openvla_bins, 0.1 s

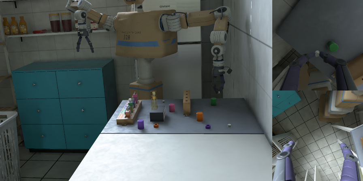R -349 -275 2083, 7 96 27, 78 11 -62, 126, tips 0 -74 146, 0 74 147. L 474 0 1752, 7 96 27, -77 22 -60, 10, tips 0 12 146, 0 -14 146. Base. Camera 581, -7 -96 -27

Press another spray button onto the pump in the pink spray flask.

128 128 128 128 128 128 255 128 128 128 128 128 128 111 125 123 128 128 128 0 128 128 128 128 128 128 128 128 128
